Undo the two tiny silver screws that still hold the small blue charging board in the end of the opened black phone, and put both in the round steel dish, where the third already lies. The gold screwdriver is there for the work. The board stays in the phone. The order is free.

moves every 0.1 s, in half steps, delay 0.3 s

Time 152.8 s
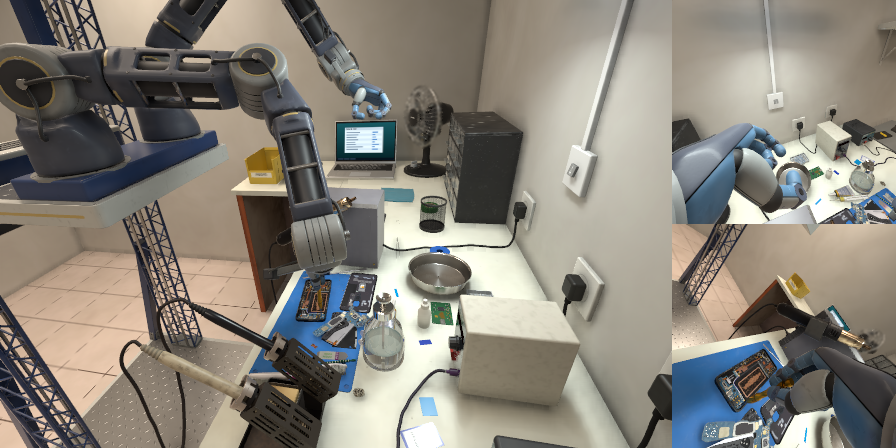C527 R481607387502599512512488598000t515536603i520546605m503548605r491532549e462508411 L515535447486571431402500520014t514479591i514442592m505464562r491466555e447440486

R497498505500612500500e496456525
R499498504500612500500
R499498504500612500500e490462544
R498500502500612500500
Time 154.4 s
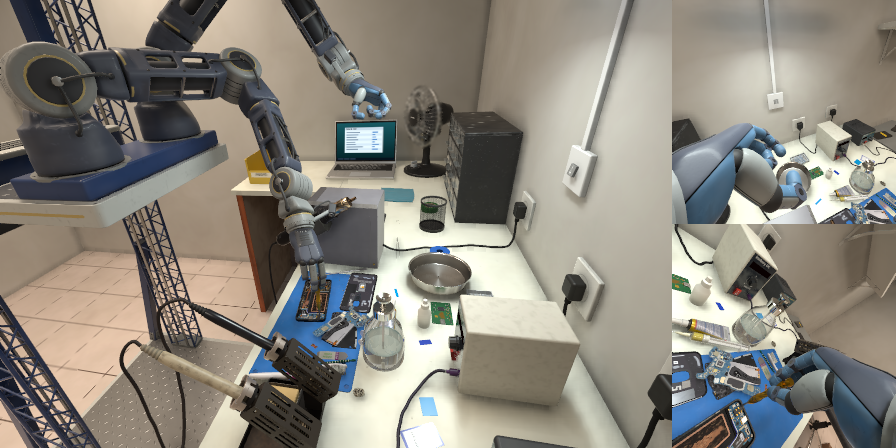C527 R481607388503599490522489403000t515535603i520546605m503548605r491532549e436509467 L515535447486571431402500520014t514479591i514442592m505464562r491466555e447440486

R498498498500540500500
hold
R498500500500504500500
R498498500
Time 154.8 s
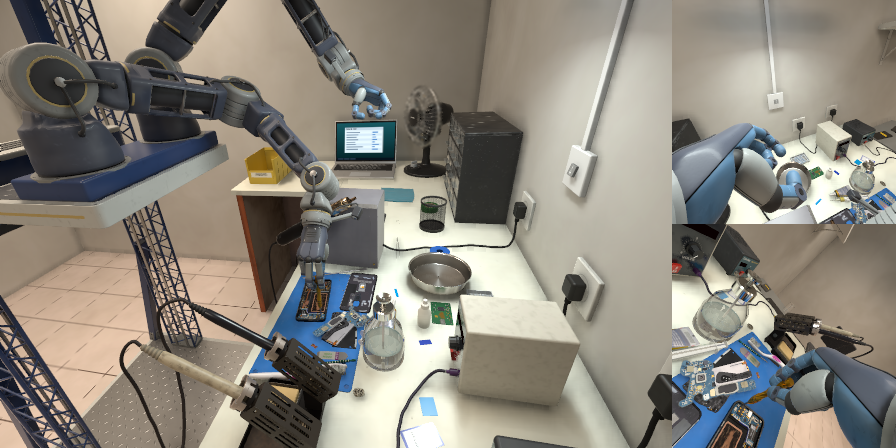C527 R482606388498599488474488404000t515535603i520546605m503548605r491532549e433524466 L515535447486571431402500520014t514479591i514442592m505464562r491466555e447440486

hold
L496498501
hold
R498500498 L498498500
R500502498
R500504498
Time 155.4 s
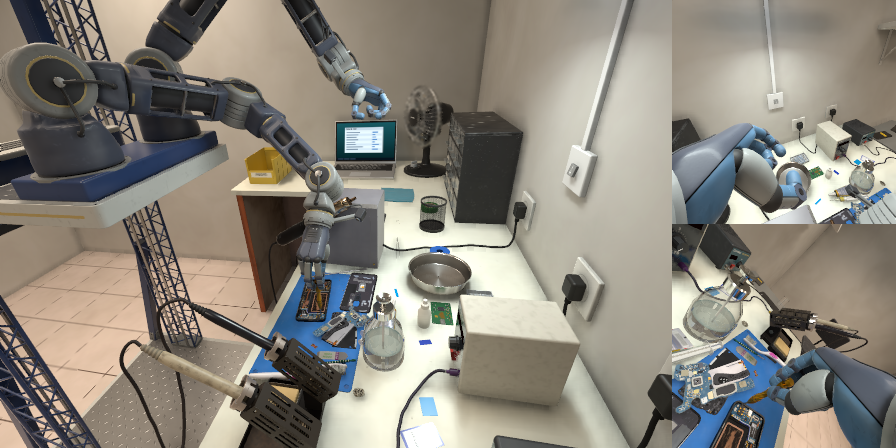C527 R482607388498599488472488405000t515535603i520546605m503548605r491532549e434524466 L515535447486571431402500520014t514479591i514442592m505464562r491466555e447440486

hold
R498502500
R498502500
R498502500
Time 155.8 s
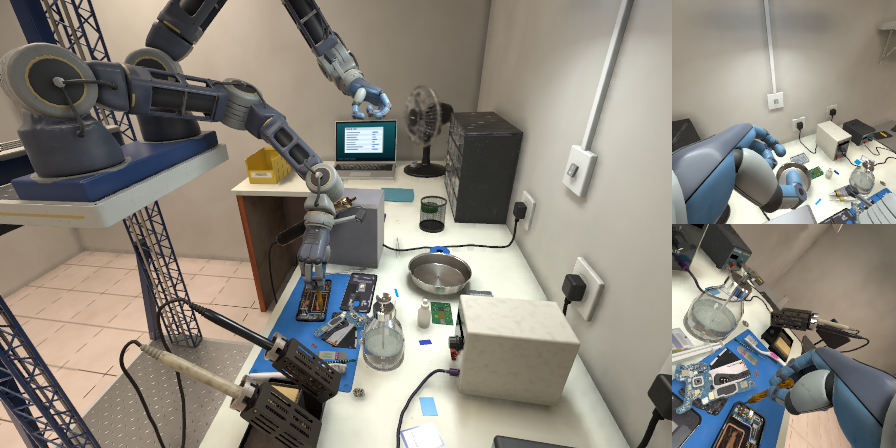C527 R482607388498599488472488405000t515535603i520546605m503548605r491532549e434524466 L515535447486571431402500520014t514479591i514442592m505464562r491466555e447440486

hold
hold
R498498500
R498496500
R496496501
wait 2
R498500498
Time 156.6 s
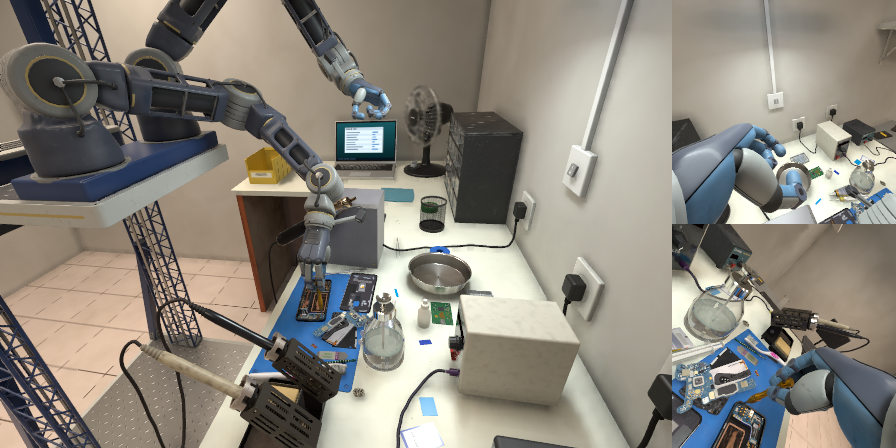C527 R482607388498599488472488405000t515535603i520546605m503548605r491532549e434524466 L515535447486571431402500520014t514479591i514442592m505464562r491466555e447440486

R498502498
R498504500
hold
R498502500
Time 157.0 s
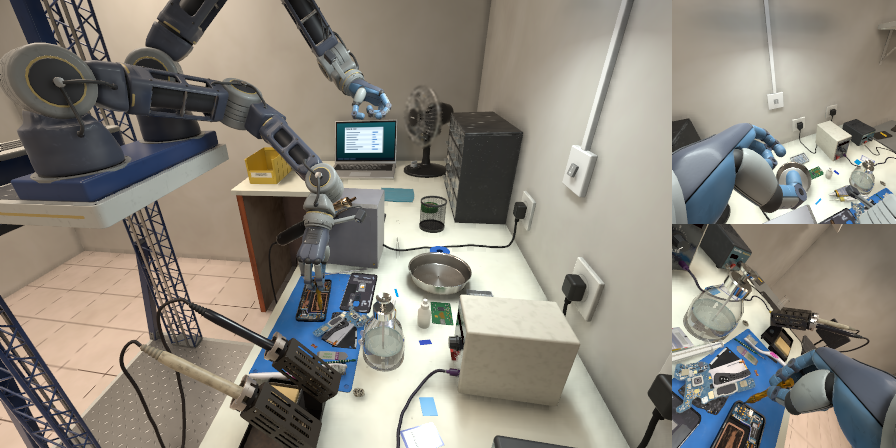C527 R482607388498599488472488405000t515535603i520546605m503548605r491532549e434524466 L515535447486571431402500520014t514479591i514442592m505464562r491466555e447440486

hold
hold
R498498500
R498496500
R498496498
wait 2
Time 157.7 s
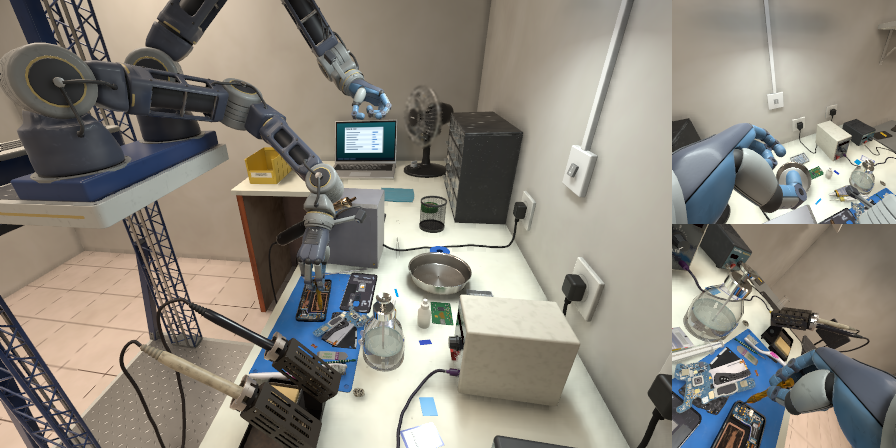C527 R482607388498599488472488405000t515535603i520546605m503548605r491532549e434524466 L515535447486571431402500520014t514479591i514442592m505464562r491466555e447440486

R498500500
R498502500
R498504500
hold
hold
